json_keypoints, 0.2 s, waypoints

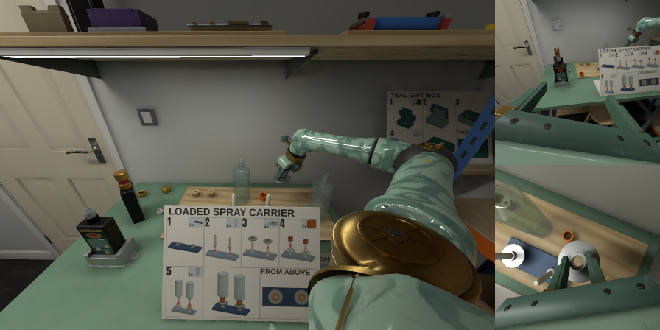R 372 -655 195, 39 -19 -90, -32 -95 7, 31. L 414 230 287, 48 -85 -22, -87 -42 -25, 110. Base. Head -54 29. Camera 130 -73 575, 52 -71 -48, -81 -59 0
{"right": {"points": [325.1, -631.9, 302.7, 380.1, -631.2, 193.1, 364.1, -679.3, 196.5]}, "left": {"points": [356.9, 332.6, 313.0, 357.5, 202.9, 270.6, 470.8, 258.0, 302.9]}, "base": [0.0, 0.0, 0.000], "head": [-0.936, 0.498]}

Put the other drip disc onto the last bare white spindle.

{"right": {"points": [315.7, -604.6, 309.2, 368.9, -592.2, 200.4, 366.8, -633.0, 202.4]}, "left": {"points": [357.4, 332.8, 312.8, 358.0, 203.1, 270.3, 471.2, 258.2, 302.7]}}
